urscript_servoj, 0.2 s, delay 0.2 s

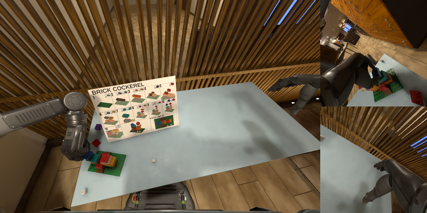R joints 41 110 -30 114 -82 54 -164, 395 -469 293, 0 0 -100, 100 0 0, 96, tips 15 -12 123, 21 106 124, 4 106 125, -13 107 122, -28 104 102. L joints 82 69 -92 116 116 -110 -141, 245 317 123, -20 -15 -97, 97 -15 -17, 14, tips 15 -27 124, 16 -68 125, 7 -45 63, -10 -43 56, -22 -41 51. Torso joints 234. Base. Head 0 46. Camera 118 -1 596, 62 0 -78, 0 -100 0
servoj([0.7075, 1.9237, -0.5199, 1.9938, -1.4313, 0.9376, -2.8551]) # right
rq_move(0) # right
set_thumb([0.015, -0.012, 0.123]) # right
set_index([0.021, 0.106, 0.124]) # right
set_middle([0.004, 0.106, 0.125]) # right
set_ring([-0.013, 0.107, 0.122]) # right
set_little([-0.028, 0.104, 0.102]) # right
servoj([1.4295, 1.2052, -1.6051, 2.0168, 2.0327, -1.9188, -2.4549]) # left
rq_move(218) # left
set_thumb([0.015, -0.027, 0.124]) # left
set_index([0.016, -0.068, 0.125]) # left
set_middle([0.007, -0.045, 0.063]) # left
set_ring([-0.010, -0.043, 0.056]) # left
set_little([-0.022, -0.041, 0.051]) # left
set_torso([0.234])
set_base([0.000, 0.000, 0.0000])
set_head([0.0001, 0.8010])

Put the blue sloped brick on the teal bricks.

servoj([1.4133, 1.1937, -1.6104, 2.0009, 2.0105, -1.9120, -2.4798]) # left
rq_move(255) # left
set_thumb([0.016, -0.049, 0.117]) # left
set_index([0.019, -0.046, 0.118]) # left
set_middle([0.007, -0.044, 0.063]) # left
set_little([-0.021, -0.042, 0.052]) # left
set_head([-0.0011, 0.8003])
